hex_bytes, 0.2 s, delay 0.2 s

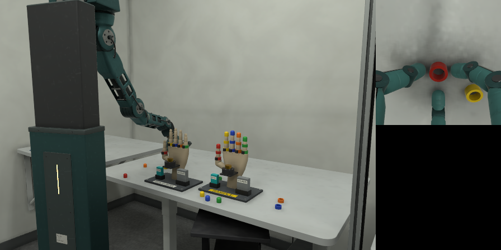R -78 443 1640, 0 100 0, -79 0 -62, 37, tips 0 -28 153, 23 14 153, -23 13 152. Base. Camera 459, 0 14 99, 100 0 0

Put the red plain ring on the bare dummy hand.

800800800800800800D308008008008008008008017F27F7800800800
